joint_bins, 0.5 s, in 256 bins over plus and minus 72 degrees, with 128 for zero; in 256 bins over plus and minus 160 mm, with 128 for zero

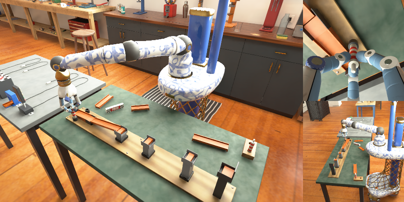R joints 12 81 -65 44 66 80 11, 608 -332 891, 1 0 -100, 46 -89 0, 11, tips 0 -14 146, 12 6 146, -11 6 146. Torso joints 584. Base. Camera 1011 475 1495, -67 -48 -57, -58 81 0

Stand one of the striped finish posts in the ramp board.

128 129 129 128 128 127 128 0 128 128 128 128 128 128 128 128 128 128 128 128 128
